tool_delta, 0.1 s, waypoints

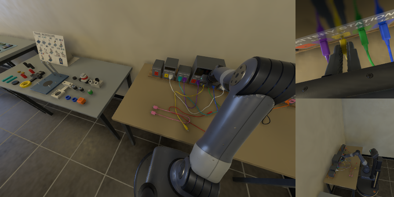R 430 531 545, 16 87 47, 95 0 -31, 11. Base. Camera 593, 0 79 61, 100 0 0

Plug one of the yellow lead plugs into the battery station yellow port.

R512501507500501500489 B500501500
